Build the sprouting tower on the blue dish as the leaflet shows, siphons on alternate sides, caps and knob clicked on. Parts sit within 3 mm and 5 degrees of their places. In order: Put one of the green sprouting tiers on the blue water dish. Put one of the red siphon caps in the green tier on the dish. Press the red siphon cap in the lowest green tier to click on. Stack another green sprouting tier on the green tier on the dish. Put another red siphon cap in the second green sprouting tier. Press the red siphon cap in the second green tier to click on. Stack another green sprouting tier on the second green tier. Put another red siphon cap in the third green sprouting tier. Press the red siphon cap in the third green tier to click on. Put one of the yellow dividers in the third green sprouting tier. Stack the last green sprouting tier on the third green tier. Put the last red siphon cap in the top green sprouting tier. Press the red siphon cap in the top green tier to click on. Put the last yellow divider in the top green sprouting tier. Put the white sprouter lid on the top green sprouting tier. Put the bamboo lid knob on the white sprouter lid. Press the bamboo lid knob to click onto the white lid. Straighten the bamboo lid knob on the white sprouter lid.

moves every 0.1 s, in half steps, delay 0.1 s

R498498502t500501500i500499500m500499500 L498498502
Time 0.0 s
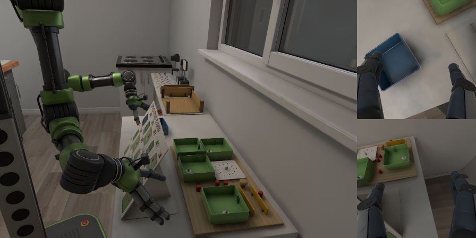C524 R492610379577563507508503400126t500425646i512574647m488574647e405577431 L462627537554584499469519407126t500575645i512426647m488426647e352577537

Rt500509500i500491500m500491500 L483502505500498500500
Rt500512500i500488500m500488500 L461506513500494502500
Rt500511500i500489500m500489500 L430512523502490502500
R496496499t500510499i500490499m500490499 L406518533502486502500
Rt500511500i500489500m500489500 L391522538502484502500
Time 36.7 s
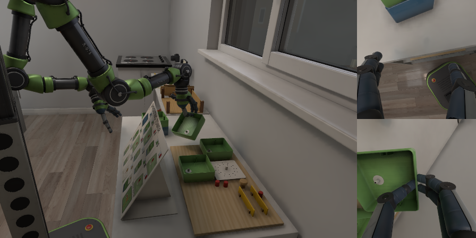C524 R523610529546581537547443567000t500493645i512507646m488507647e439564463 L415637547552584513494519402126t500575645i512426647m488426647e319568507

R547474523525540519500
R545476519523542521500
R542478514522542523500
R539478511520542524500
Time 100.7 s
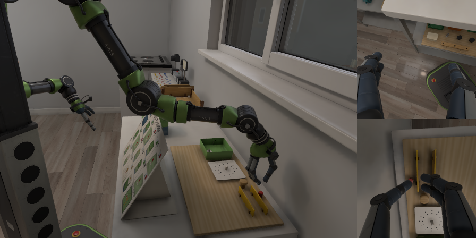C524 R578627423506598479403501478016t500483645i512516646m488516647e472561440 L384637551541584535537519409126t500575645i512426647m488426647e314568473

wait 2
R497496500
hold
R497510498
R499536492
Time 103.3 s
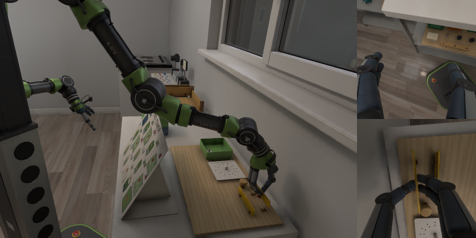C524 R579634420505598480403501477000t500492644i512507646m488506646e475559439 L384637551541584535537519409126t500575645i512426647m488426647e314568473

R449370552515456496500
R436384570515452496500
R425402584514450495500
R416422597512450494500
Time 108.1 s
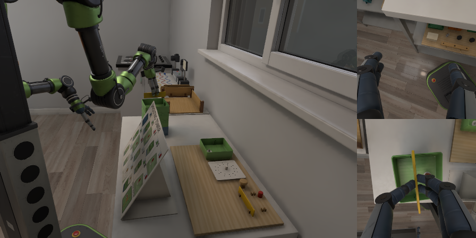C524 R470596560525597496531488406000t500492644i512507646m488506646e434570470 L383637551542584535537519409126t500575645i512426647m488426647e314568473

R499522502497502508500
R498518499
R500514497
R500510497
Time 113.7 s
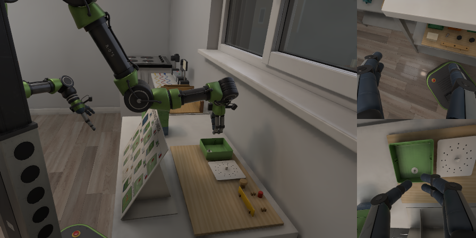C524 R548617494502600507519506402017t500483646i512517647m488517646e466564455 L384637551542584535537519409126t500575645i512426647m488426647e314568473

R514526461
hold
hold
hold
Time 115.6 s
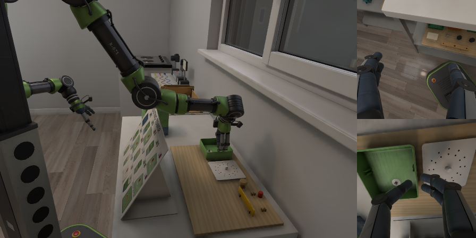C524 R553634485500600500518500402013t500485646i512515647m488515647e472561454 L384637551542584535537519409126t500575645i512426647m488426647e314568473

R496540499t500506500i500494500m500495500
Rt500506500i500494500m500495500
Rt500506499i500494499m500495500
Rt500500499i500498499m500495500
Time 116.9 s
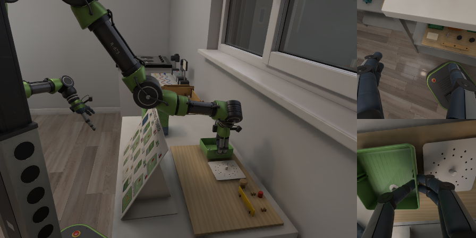C524 R553636485500600500519500402000t500493645i512507647m488507646e472561454 L384637551541584535537519409126t500575645i512426647m488426647e314568473

R442446609504462498500
R443452617504456498500
R451460613505452496500
R461464606504450495500
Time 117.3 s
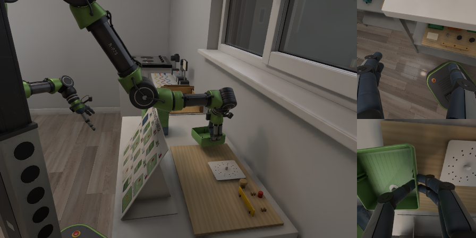C524 R545628501501600501536501407000t500493645i512507647m488507646e468563459 L384637551541584535537519409126t500575645i512426647m488426647e314568473

R468468593505448494500
R474472585505448494500
R479476576506448492500
R483478570507450490500
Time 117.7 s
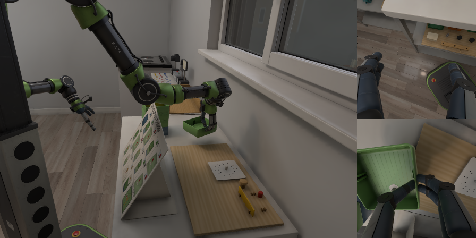C524 R539623517504600504560501420000t500493645i512507647m488507646e469561465 L384637551541584535537519409126t500575645i512426647m488426647e314568473

R485480564507450488500
R487480558508452486500
R488482553509452484500
R490482550509452482500
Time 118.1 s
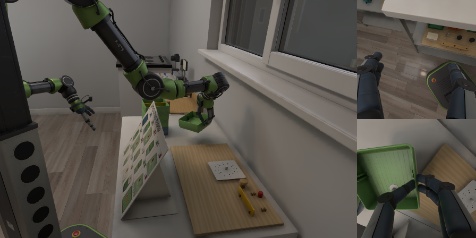C524 R537620528508599509580498440000t500493645i512507647m488507646e471558471 L384637551541584535537519409126t500575645i512426647m488426647e314568473

R490484547508452479500
R492486544508454479500
R493486540507454478500
R496486539505454479500
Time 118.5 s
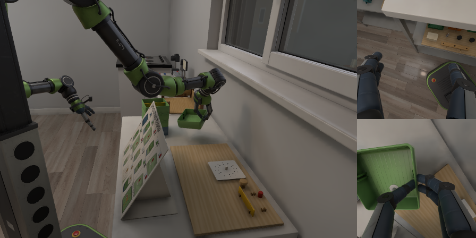C524 R536618536516597516592491462000t500493645i512507647m488507646e470557474 L384637551541584535537519409126t500575645i512426647m488426647e314568473

R494486538504454478500
R495486536501454478500
R497488535499454477500
R498486533497452478500
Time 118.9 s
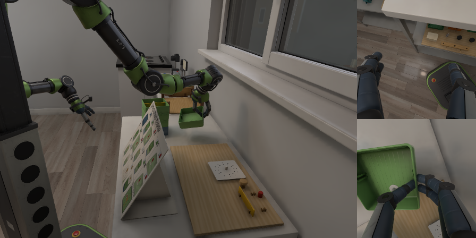C524 R536616542523595523597480486000t500493645i512507647m488507646e470556477 L384637551541584535537519409126t500575645i512426647m488426647e314568473

R499488532497452478500
R497488530495454476500
R499488529495454476500
R499488529492454477500
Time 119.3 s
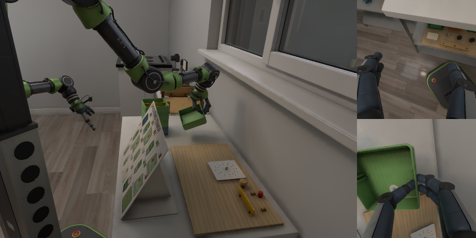C524 R537615548528592529594468512000t500493645i512507647m488507646e469555481 L384637551542584535537519409126t500575645i512426647m488426647e314568473

R500486527492454477500
R499488524489454477500
R498488523489454477500
R499488522487456478500
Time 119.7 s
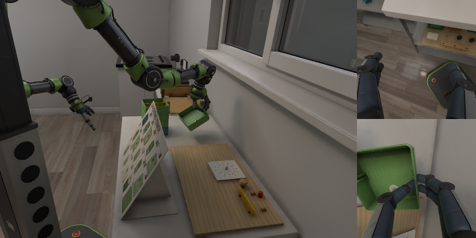C524 R537613552532589532583457536000t500493645i512507647m488507646e468554484 L384637551542584535537519409126t500575645i512426647m488426647e314568473

R499488522485456479500
R499486522483456480500
R500486520480454483500
R499486519478454486500
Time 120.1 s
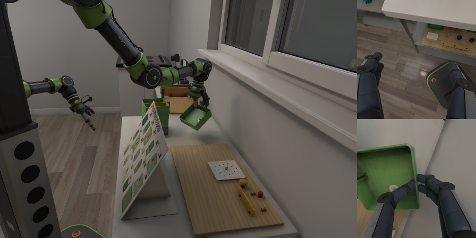C524 R537612556534588534566452558000t500493645i512507647m488507646e468553487 L384637551542584535537519409126t500575645i512426647m488426647e314568473

R500488517476456489500
R498488516474456491500
R499486514473456493500
R499486512472456497500
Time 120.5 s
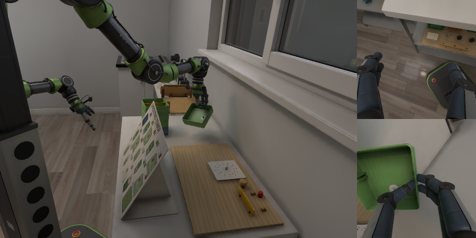C524 R537610559532590531545457578000t500493645i512507647m488507646e468549492 L384637551542584535537519409126t500575645i512426647m488426647e314568473

R497486510471458499500
R497486510472458501500
R496486509470458503500
R496486509472456504500
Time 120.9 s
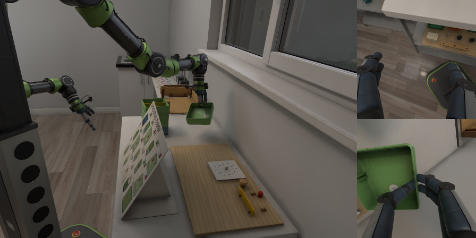C524 R538609561526593524524469592000t500493645i512507647m488507646e470543499 L384637551542584535537519409126t500575645i512426647m488426647e314568473

R497486508471456506500
R495486506474456505500
R495486506474456505500
R492486504476454505500
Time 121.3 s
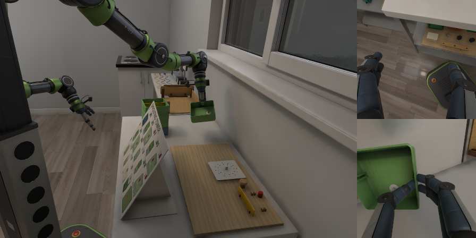C524 R537607563519597515502484599000t500493645i512507647m488507646e473534505 L384637551542584535537519409126t500575645i512426647m488426647e314568473

R492486504479454505500t500525484m500479488
R490486500480452503500
R488486499483452503500
R487484498484450501500
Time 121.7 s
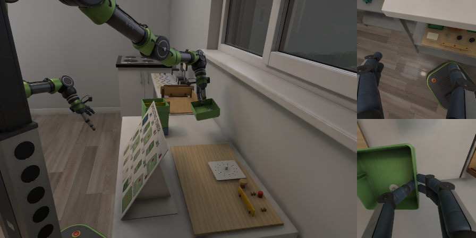C524 R536606563513599507477496597000t500493645i512507647m488507646e473529510 L384637551542584535537519409126t500575645i512426647m488426647e314568473

R485484496487450500500
R484484495488448499500
R480484493488448499500
R478484493491448498500
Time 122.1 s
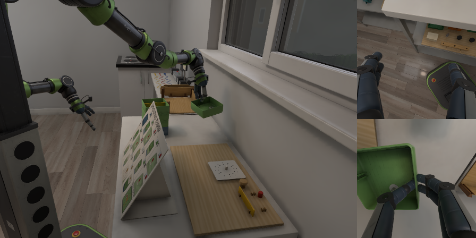C524 R534604563511599503451503587000t500493645i512507647m488507646e469535508 L384637551542584535537519409126t500575645i512426647m488426647e314568473

R476482492492448497500
R473482490492450497500
R470482487492450497500
R466482485494450498500
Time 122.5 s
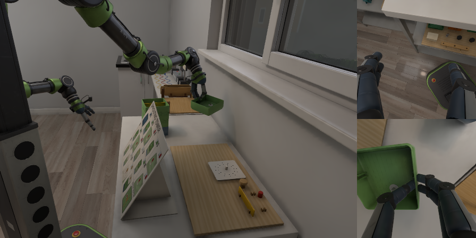C524 R531601563511599501428507569000t500493645i512507647m488507646e463545502 L384637551542584535537519409126t500575645i512426647m488426647e314568473

R462482484494448498500
R456480482494448498500
R451480482494448498500
R444478478496448499500
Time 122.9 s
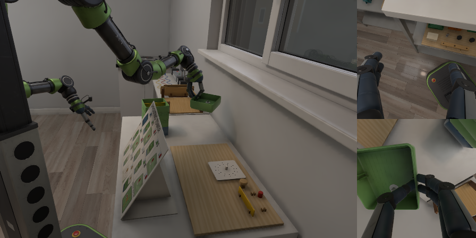C524 R526599560511599501412510546000t500493645i512507647m488507646e457553496 L384637551542584535537519409126t500575645i512426647m488426647e314568473

R438478476496448499500
R425476474496448499500
R413474473496448499500
R398474469494450501500
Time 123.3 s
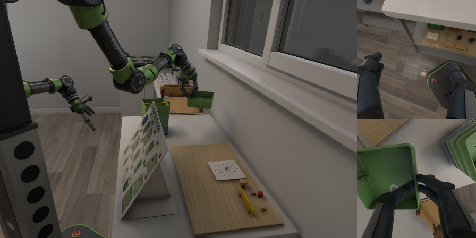C524 R516595557511599502402511519000t500493645i512507647m488507646e449561487 L383637551542584535537519409126t500575645i512426647m488426647e314568473

R379474468494450501500
R365476467496454502500
R355478470497460500500
R351482477497466500500
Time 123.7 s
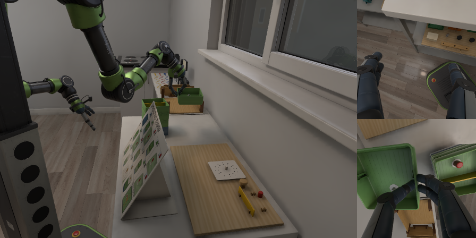C524 R499592553510599502401511491000t500493645i512507647m488507646e440567477 L383637551542584535537519409126t500575645i512426647m488426647e314568473

R350488481497474500500
R360498488498480503500
R378508494498484503500
R410512498499488502500
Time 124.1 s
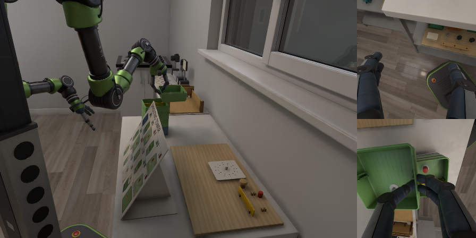C524 R475589550510599503404510475000t500493645i512507647m488507646e431571468 L383637551542584535537519409126t500575645i512426647m488426647e314568473

R447510498
hold
R491500498
hold
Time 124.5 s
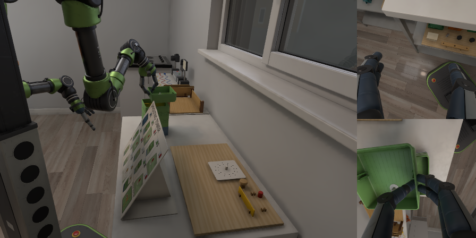C524 R464591549509600502405510470000t500493645i512507647m488507646e428572465 L383637551542584535537519409126t500575645i512426647m488426647e314568473

R498498499
R497498500
R485502506
R470506513498500499500
R460512517
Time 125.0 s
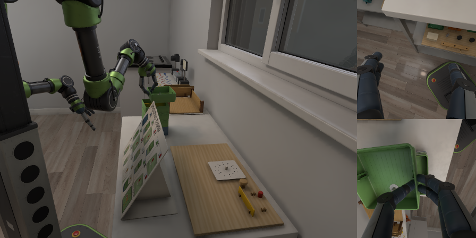C524 R463591550509600503405509470000t500493645i512507647m488507646e428572465 L383637551542584535537519409126t500575645i512426647m488426647e314568473

R456518519497500498500
R462526514
R473532510498502499500
R485530504
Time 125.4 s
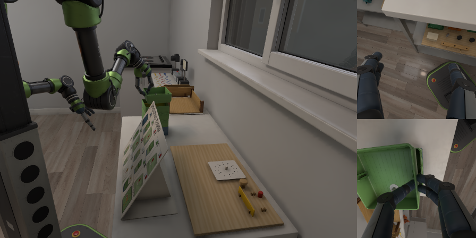C524 R457594553510600501405510469000t500493645i512507647m488507646e427572467 L383637551542584535537519409126t500575645i512426647m488426647e314568473

R493524500
R498516499500500500500
R498510499
R498506499
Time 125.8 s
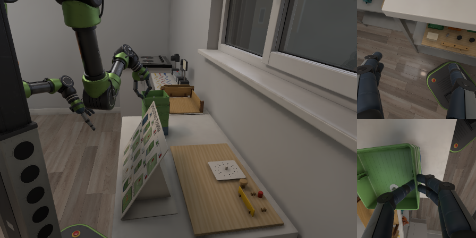C524 R455599554510600500405509470000t500493645i512507647m488507646e426572466 L383637551542584535537519409126t500575645i512426647m488426647e314568473

hold
hold
hold
hold
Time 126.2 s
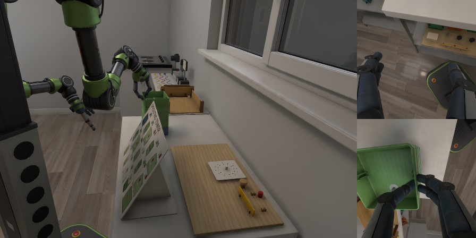C524 R455600554510600500405509470000t500493645i512507647m488507646e426572466 L383637551542584535537519409126t500575645i512426647m488426647e314568473

hold
R501498498
R502498497t500525485i500477487m500480489
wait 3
R500500497t500513493i500488494m500489495
Rt500501500i500499500m500499500
Rt500499500i500501500m500501500
Rt500498500i500503500m500503500
R500500497t500497499i500504499m500504499
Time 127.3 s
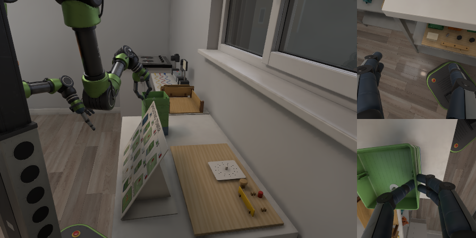C524 R455600554510600501405509470000t500491646i512508647m488508646e426572466 L383637551542584535537519409126t500575645i512426647m488426647e314568473

Rt500492500i500509500m500508500
Rt500491500i500509500m500509501
Ri500506500m500506501
hold
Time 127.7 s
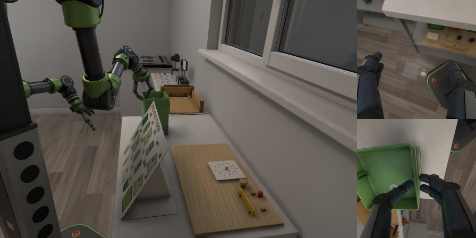C524 R456600554510600500405509470014t500484645i512515647m488515646e426572466 L383637551542584535537519409126t500575645i512426647m488426647e314568473

hold
R498486499
R498462499
R502444497501506498500
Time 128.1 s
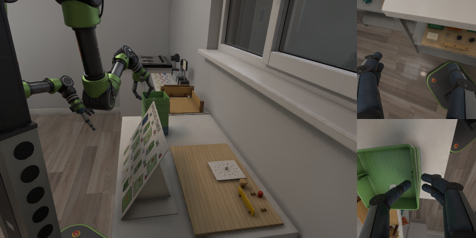C524 R455599554510600500405510470019t500481645i512518646m488517646e426572466 L383637551542584535537519409126t500575645i512426647m488426647e314568473

R510438493502518494500
R524446485503532490500t500498500i500503500m500503500
R541454478504542485500
R558462468506546485500t500498500
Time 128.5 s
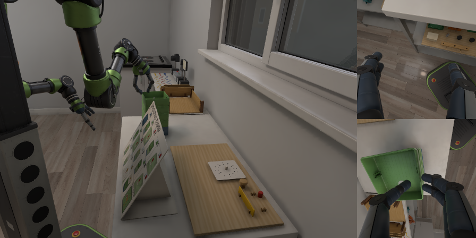C524 R457590553513599501403513480022t500480645i512519646m488519646e427571469 L383637551542584535537519409126t500575645i512426647m488426647e314568473

R571470461510548483500
R579478454513546482500
R582484449516546482500
R584488447517546483500
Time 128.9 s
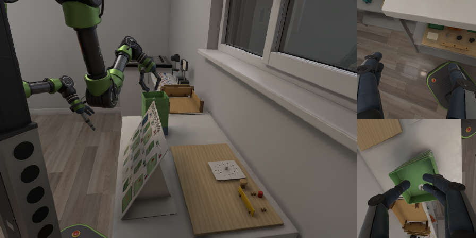C524 R469585547522597502403522506025t500479645i512521646m488520646e428571470 L383637551542584535537519409126t500575645i512426647m488426647e314568473

R583490445519546484500
R585494446522546484500
R584498443522544484500
R582500443522544484500
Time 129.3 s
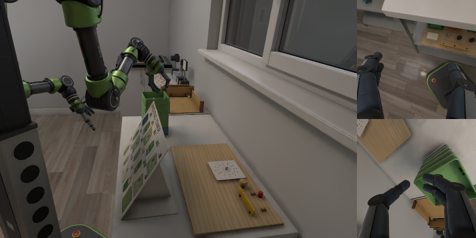C524 R483584539531595505410528533025t500479645i512521646m488520646e429572466 L383637551542584535537519409126t500575645i512426647m488426647e314568473

R580502442522544487500
R577504443522546487500
R577506443524544488500
R574508443526544489500
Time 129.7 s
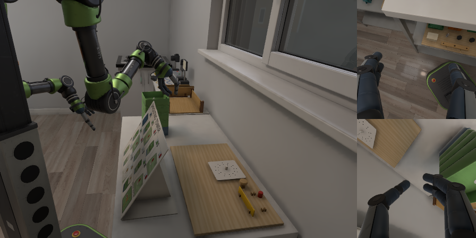C524 R496585530540591508423528557025t500479645i512521646m488520646e431572462 L383637551542584535537519409126t500575645i512426647m488426647e314568473

R573508442526544489500
R570510442527544490500
R569510444527544490500
R566512444529542491500
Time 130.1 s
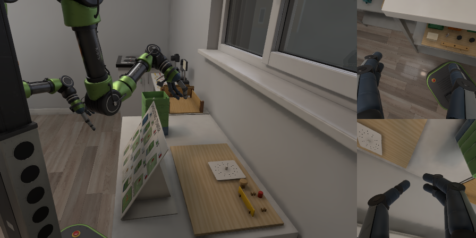C524 R508586521547588511441522578025t500479645i512521646m488520646e432573459 L383637551542584535537519409126t500575645i512426647m488426647e314568473

R565512446530542493500
R563514445531542495500
R562514446531542495500
R560514445532540497500
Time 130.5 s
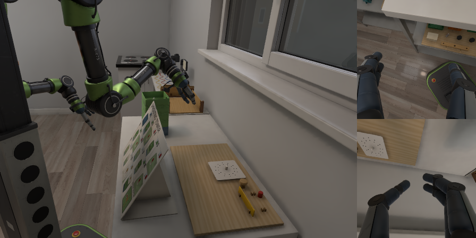C524 R518588513553584514461509592025t500479645i512521646m488520646e433573457 L383637551542584535537519409126t500575645i512426647m488426647e314568473

R558514446534540498500
R558516446534540501500
R555516446533540502500
R555516446533540502500
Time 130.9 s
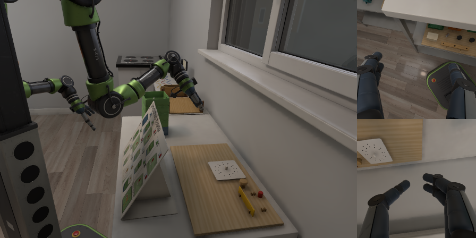C524 R528591505557581517482492598025t500479645i512521646m488520646e435573456 L384637551542584535537519409126t500575645i512426647m488426647e314568473

R552516446535538503500
R551516448536538505500
R548516448535536506500
R547518450537536507500
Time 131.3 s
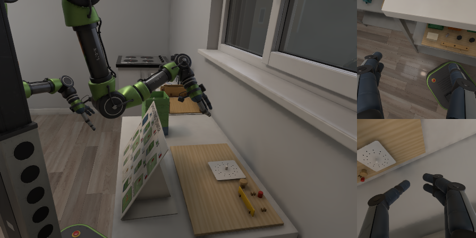C524 R537594497559578520504473596025t500479645i512521646m488520646e438573455 L384637551542584535537519409126t500575645i512426647m488426647e314568473

R544518451537536507500
R544518451537536507500
R541518451537534510500
R541516451537534510500
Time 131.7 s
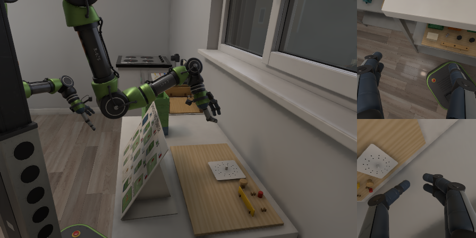C524 R545597489560576524523455586025t500479645i512521646m488520646e441572455 L384637551542584535537519409126t500575645i512426647m488426647e314568473

R540516453536534512500
R539516454536534512500
R536518455538534513500
R534518453538534513500
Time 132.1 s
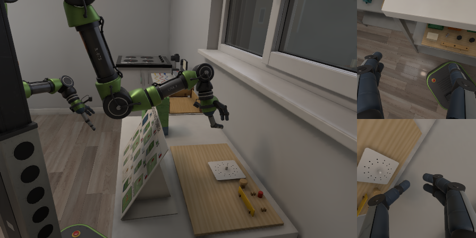C524 R551600482560575528541441569025t500479645i512521646m488520646e446571453 L384637551542584535537519409126t500575645i512426647m488426647e314568473

R533518455538534513500
R532518457536534515500
R531516458536534515500
R531516458535534516500
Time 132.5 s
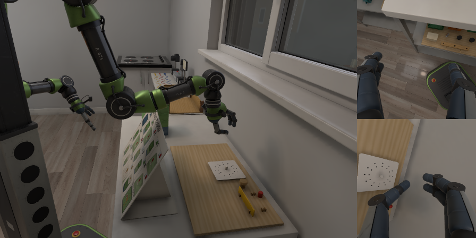C524 R557603475560573532557433547025t500479645i512521646m488520646e450570451 L384637551542584535537519409126t500575645i512426647m488426647e314568473

R528518459534534518500
R528516459534534518500
R525518459533536519500
R527516460533536519500
